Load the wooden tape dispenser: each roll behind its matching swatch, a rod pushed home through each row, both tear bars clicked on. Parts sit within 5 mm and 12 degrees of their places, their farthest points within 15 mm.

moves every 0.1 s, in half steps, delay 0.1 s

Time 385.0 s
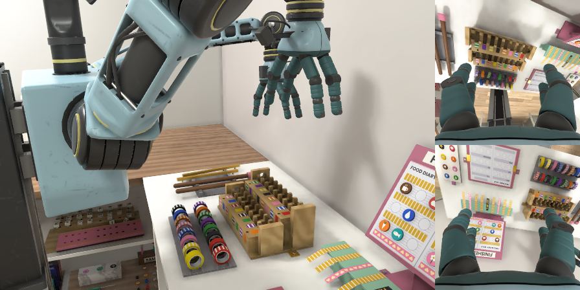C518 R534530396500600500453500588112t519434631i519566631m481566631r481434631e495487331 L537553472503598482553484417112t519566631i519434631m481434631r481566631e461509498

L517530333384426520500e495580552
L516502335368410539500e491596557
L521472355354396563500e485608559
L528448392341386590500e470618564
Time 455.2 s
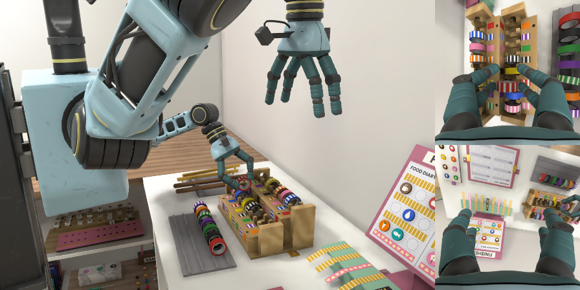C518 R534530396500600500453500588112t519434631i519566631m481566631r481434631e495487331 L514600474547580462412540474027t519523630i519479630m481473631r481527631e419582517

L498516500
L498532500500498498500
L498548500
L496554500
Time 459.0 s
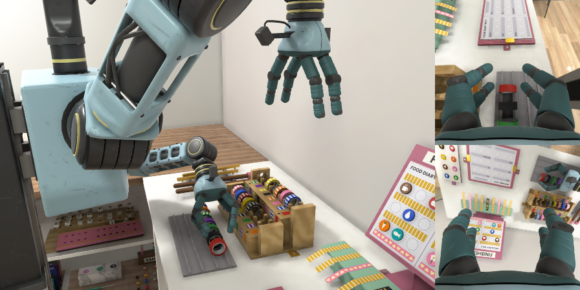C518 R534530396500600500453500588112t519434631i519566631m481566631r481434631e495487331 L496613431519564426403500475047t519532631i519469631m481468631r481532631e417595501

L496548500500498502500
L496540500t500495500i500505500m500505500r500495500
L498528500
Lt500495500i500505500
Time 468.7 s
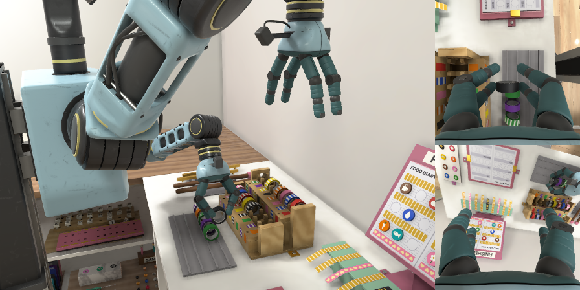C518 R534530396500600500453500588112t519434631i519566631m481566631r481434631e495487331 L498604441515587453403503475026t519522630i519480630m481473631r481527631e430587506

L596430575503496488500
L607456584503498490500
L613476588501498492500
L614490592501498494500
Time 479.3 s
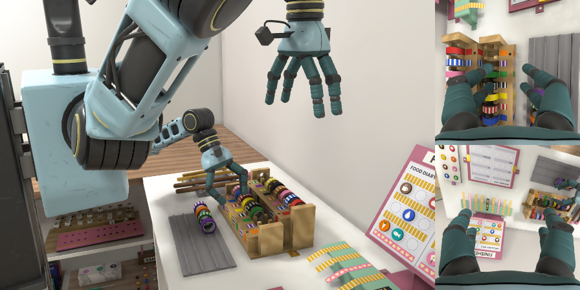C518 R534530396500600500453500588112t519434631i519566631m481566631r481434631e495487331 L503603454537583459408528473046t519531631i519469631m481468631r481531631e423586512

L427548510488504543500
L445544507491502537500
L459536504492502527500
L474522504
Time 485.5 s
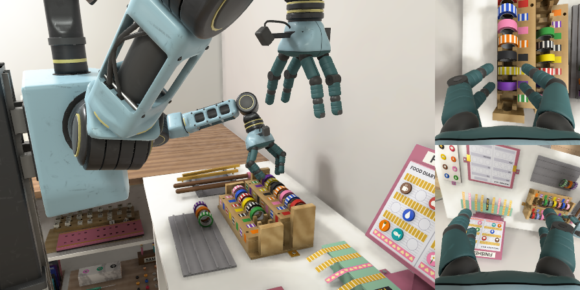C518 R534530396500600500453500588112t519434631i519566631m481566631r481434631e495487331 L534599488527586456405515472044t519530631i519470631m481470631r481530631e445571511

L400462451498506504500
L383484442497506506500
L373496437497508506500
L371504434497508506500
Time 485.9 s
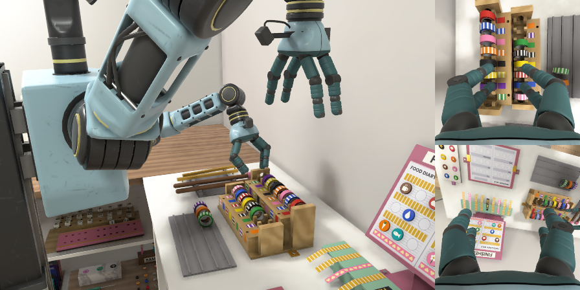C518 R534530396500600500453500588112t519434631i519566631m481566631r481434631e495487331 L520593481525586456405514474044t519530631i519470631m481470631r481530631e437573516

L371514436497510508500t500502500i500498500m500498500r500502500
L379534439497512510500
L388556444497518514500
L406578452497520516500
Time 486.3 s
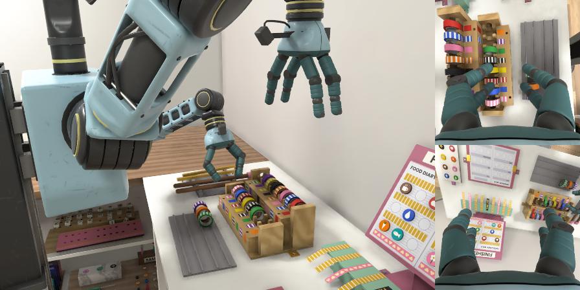C518 R534530396500600500453500588112t519434631i519566631m481566631r481434631e495487331 L501596471520587454403511478047t519531631i519469631m481469631r481531631e425578519

L425588461497522516500
L446580473497518514500
L462564481497514510500
L477540490
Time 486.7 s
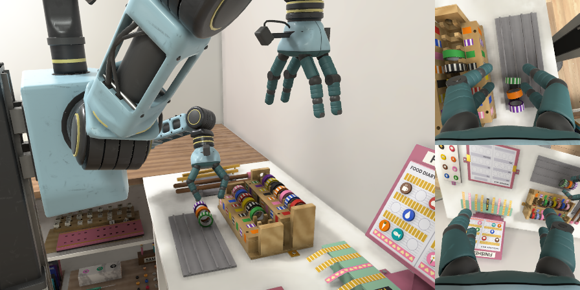C518 R534530396500600500453500588112t519434631i519566631m481566631r481434631e495487331 L489609465508587451401503488047t519532631i519468631m481468631r481532631e416582518

hold
hold
hold
hold
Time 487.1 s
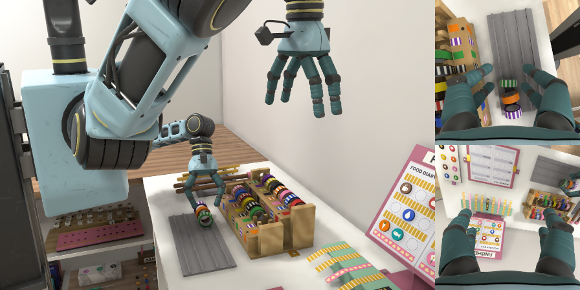C518 R534530396500600500453500588112t519434631i519566631m481566631r481434631e495487331 L487612464505587451400501491047t519532631i519468631m481468631r481532631e414583517

L498512500
L498526498500502502500
L496542498
L496550498
L496546498
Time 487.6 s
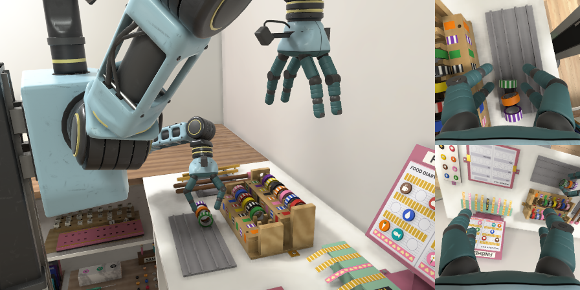C518 R534530396500600500453500588112t519434631i519566631m481566631r481434631e495487331 L487616464504587450400500491047t519532631i519468631m481468631r481532631e414584517

L496538500t500495500i500505500m500505500r500495500
L498526500500500500500
Li500505500
Lt500496500i500505500m500505500r500495500
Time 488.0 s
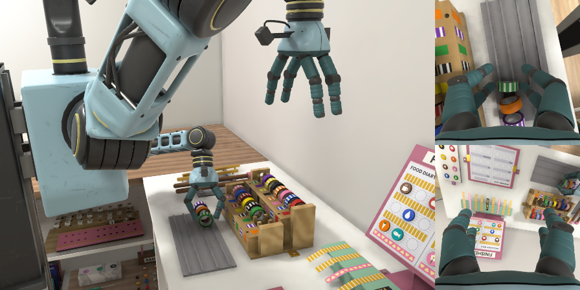C518 R534530396500600500453500588112t519434631i519566631m481566631r481434631e495487331 L487622464504587450400500492042t519528631i519471631m481471631r481529631e413585515

L498502500t500496500i500505500m500505500r500500501
Lt500498500i500505499m500505499r500495499
hold
hold
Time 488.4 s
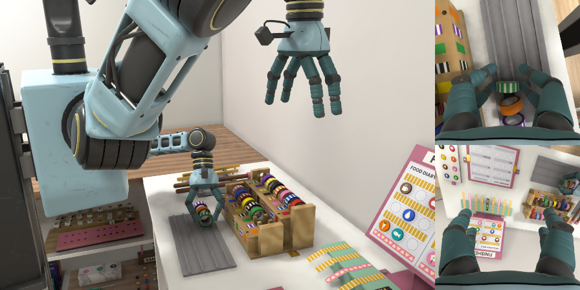C518 R534530396500600500453500588112t519434631i519566631m481566631r481434631e495487331 L487623464504587450400500492032t519524631i519477631m481474631r481528631e413585515

L498482500
L498460500
L504426502500498498500
L511398509500496498500
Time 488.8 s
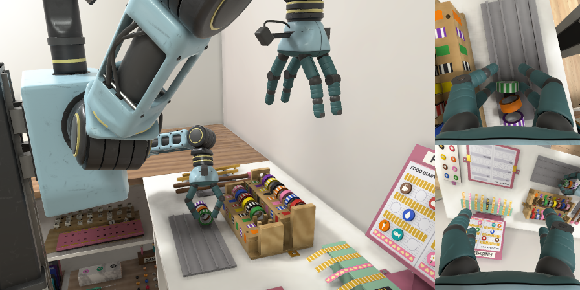C518 R534530396500600500453500588112t519434631i519566631m481566631r481434631e495487331 L487620464504587450400500492031t519524631i519478630m481473631r481528631e413585516

L528382521501488492500
L547380532501482488500
L570394548503478486500
L587414560503480486500
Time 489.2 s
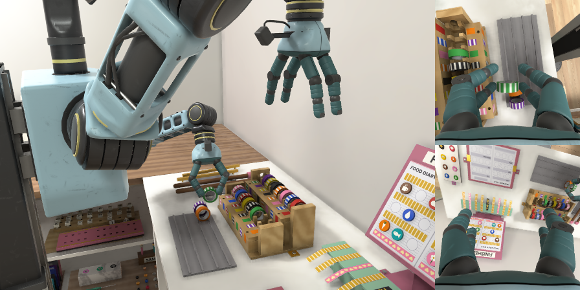C518 R534530396500600500453500588112t519434631i519566631m481566631r481434631e495487331 L492603467511587451401504485031t519524631i519478630m481473631r481528631e418581518

L602442571501484488500
L612466578501488490500
L617486581501490492500
L619494583503492494500
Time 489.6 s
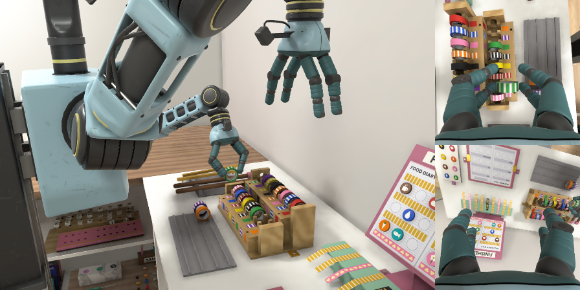C518 R534530396500600500453500588112t519434631i519566631m481566631r481434631e495487331 L508593478519586453403509477031t519524631i519478630m481473631r481528631e427577519

L615500580503492494500
L608500576503494494500
L589500562503494494500
L566500546
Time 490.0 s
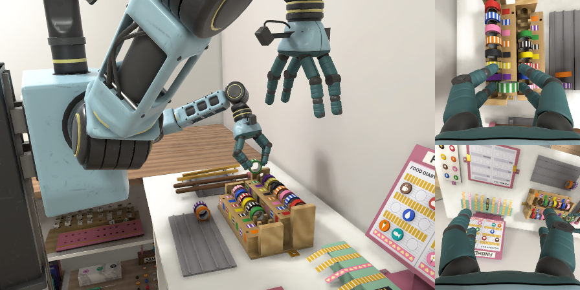C518 R534530396500600500453500588112t519434631i519566631m481566631r481434631e495487331 L527593491523586454404511474031t519524631i519478630m481473631r481528631e439570516

L538500527502496496500
L519502516
L505502507
hold
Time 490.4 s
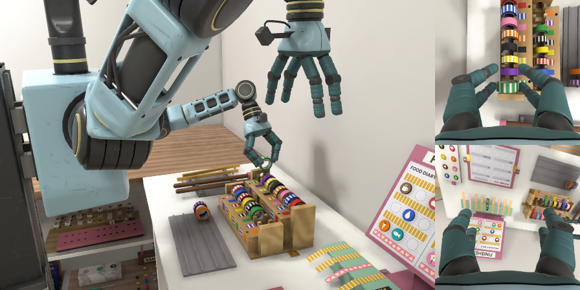C518 R534530396500600500453500588112t519434631i519566631m481566631r481434631e495487331 L533593495525586455405513472031t519524631i519478630m481473631r481528631e446566514

hold
hold
L496514502500500498500
L496532502
L494548501
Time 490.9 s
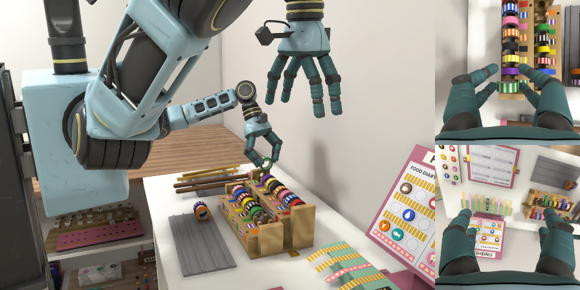C518 R534530396500600500453500588112t519434631i519566631m481566631r481434631e495487331 L534594495525586455405513472031t519524631i519478630m481473631r481528631e446566514

L496554502
L496550500
L498540500
L496528500t500501500i500498500m500502500r500497500
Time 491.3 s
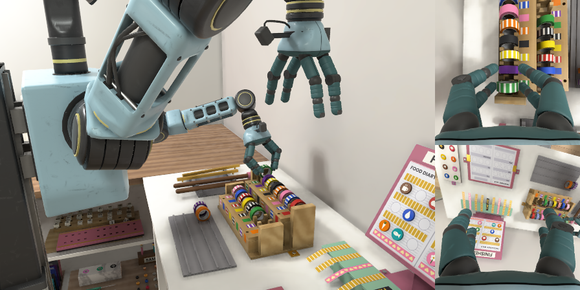C518 R534530396500600500453500588112t519434631i519566631m481566631r481434631e495487331 L533601496526586455405514472031t519524631i519478630m481473631r481528631e444569514

Lt500504500i500495501m500499500r500501500
L498506500t500506500i500492501m500497500r500502500
Lm500497500r500502500
L498500500r500502500
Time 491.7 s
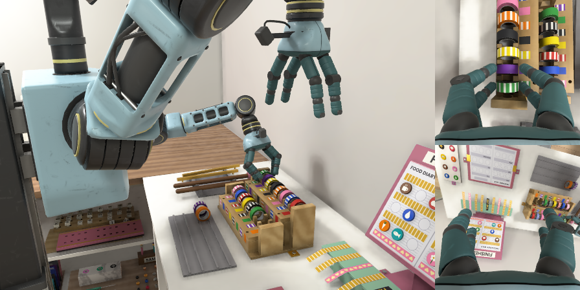C518 R534530396500600500453500588112t519434631i519566631m481566631r481434631e495487331 L533605496526586455405514472037t519528631i519474631m481472631r481529631e444570513

hold
Lr500501500
hold
L496496500
L496482500
L490464497
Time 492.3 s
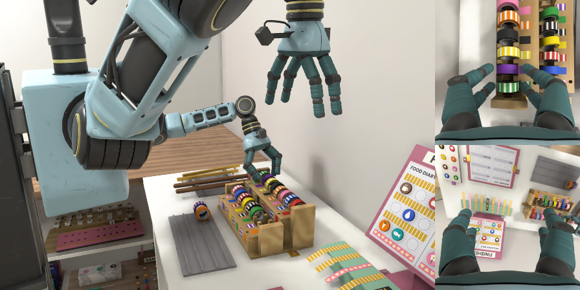C518 R534530396500600500453500588112t519434631i519566631m481566631r481434631e495487331 L533605496526586455405514472044t519530631i519470631m481470631r481530631e444570513

L477440492
L457428482498498500500
L428440470494498499500
L399462457490498501500e423528531
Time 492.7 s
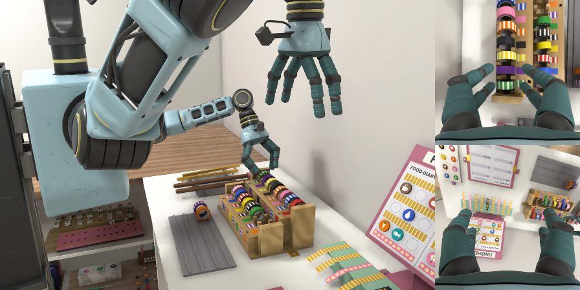C518 R534530396500600500453500588112t519434631i519566631m481566631r481434631e495487331 L531598495526586456405514472044t519530631i519470631m481470631r481530631e442570515

L380484449488498501500
L370496444486498501500
L369504442486500503500
L370514444484500503500t500502500i500498500m500498500r500502500
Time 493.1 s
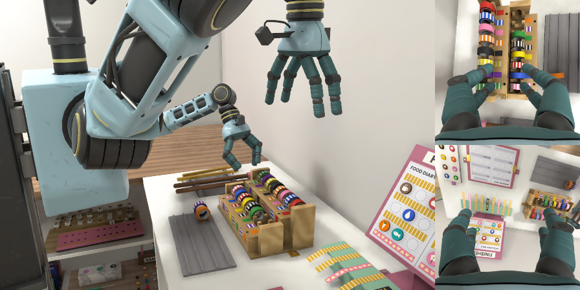C518 R534530396500600500453500588112t519434631i519566631m481566631r481434631e495487331 L515593488528583452406513469044t519530631i519470631m481470631r481530631e428575520

L378532447478498502500
L390554452470496503500
L407574460464494503500
L424584469462494503500
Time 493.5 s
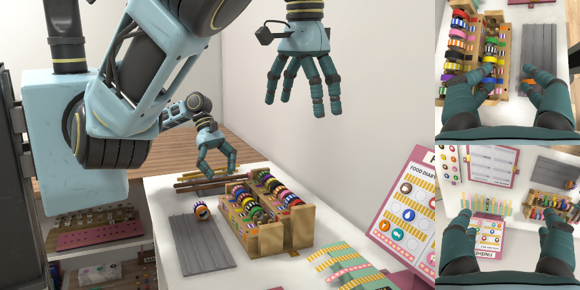C518 R534530396500600500453500588112t519434631i519566631m481566631r481434631e495487331 L496597479528578444406510466047t519532631i519469631m481469631r481532631e409580521

L444578477466494503500
L461562485474494502500
L477540490
hold
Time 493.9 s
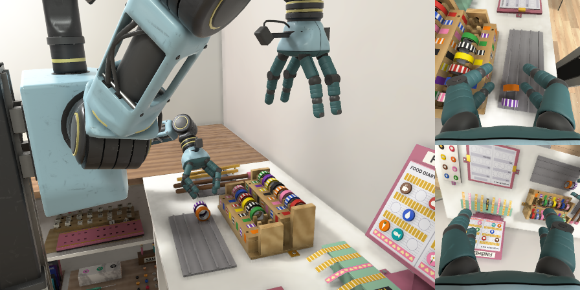C518 R534530396500600500453500588112t519434631i519566631m481566631r481434631e495487331 L486609475529567431407502462048t519532631i519468631m481468631r481532631e394583517

hold
hold
hold
hold
hold
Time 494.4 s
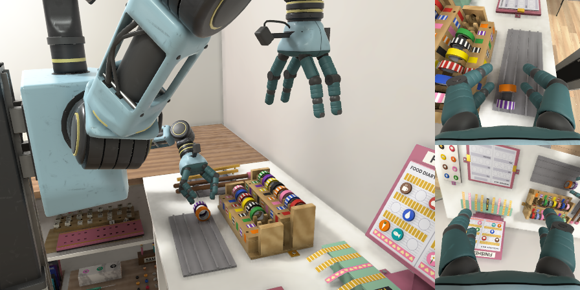C518 R534530396500600500453500588112t519434631i519566631m481566631r481434631e495487331 L485611474530565430408501461048t519532631i519468631m481468631r481532631e392583516

hold
L498498498
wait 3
L498512498498502500500
L498528498
L498544498498504500500
L500550498
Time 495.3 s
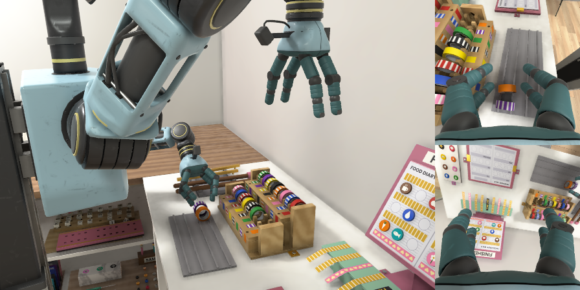C518 R534530396500600500453500588112t519434631i519566631m481566631r481434631e495487331 L485614474529564429407500462048t519532631i519468631m481468631r481532631e392584516

L500546498
L498538498t500495500i500505500m500505500r500495500
L498526498
L498516498i500505500r500495500
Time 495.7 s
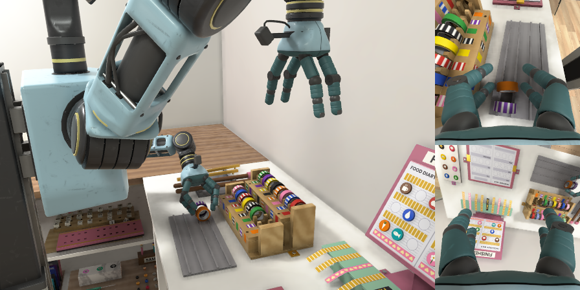C518 R534530396500600500453500588112t519434631i519566631m481566631r481434631e495487331 L485621474528564428407500463044t519530631i519470631m481470631r481530631e393586514

Lt500496500i500505500m500505500r500495500
Lt500496500i500504500m500501500r500495500
Lt500498500i500504499m500504499r500495499
Li500504499m500505499
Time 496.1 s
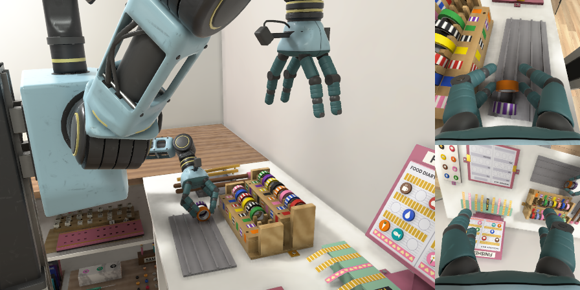C518 R534530396500600500453500588112t519434631i519566631m481566631r481434631e495487331 L485622474529564429407500463034t519525631i519475631m481472631r481527631e393586514

hold
hold
L498484500
L500464500
L505432494
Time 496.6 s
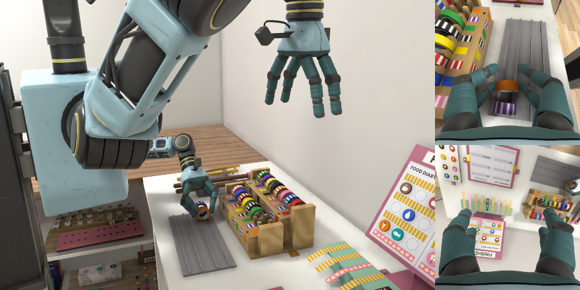C518 R534530396500600500453500588112t519434631i519566631m481566631r481434631e495487331 L485621474529564429407500463031t519525631i519478630m481473631r481527631e393586514

L513412487502502496500
L527410472505504484500
L542422457509506471500
L555440443511508461500
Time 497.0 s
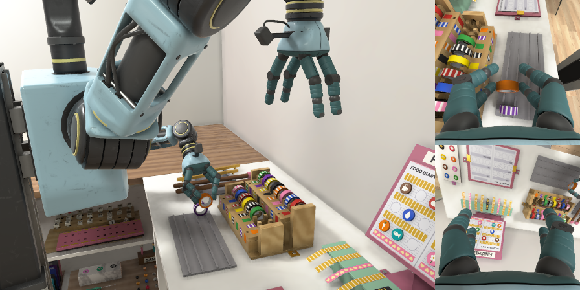C518 R534530396500600500453500588112t519434631i519566631m481566631r481434631e495487331 L488609471530564430407504464031t519525631i519478630m481473631r481527631e395584516

L566452434514508455500
L577462424514508459500
L586470417511506465500
L594480410508506473500
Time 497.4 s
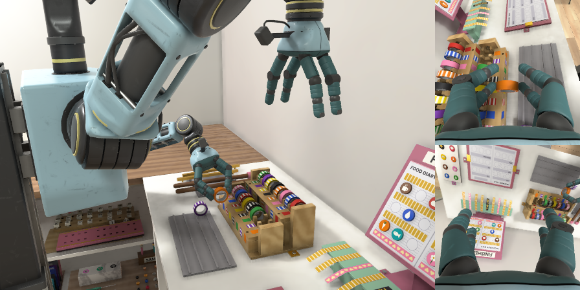C518 R534530396500600500453500588112t519434631i519566631m481566631r481434631e495487331 L499602461541562433409527469031t519525631i519478630m481473631r481527631e402587514

L599488406506504476500
L597494406506504480500
L590496412506502482500
L573498428505502484500
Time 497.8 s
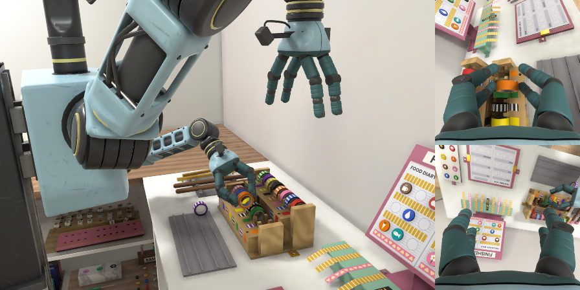C518 R534530396500600500453500588112t519434631i519566631m481566631r481434631e495487331 L514600447546559433412539473031t519525631i519478630m481473631r481527631e417591506

L553500446
L531500467503500492500
hold
hold
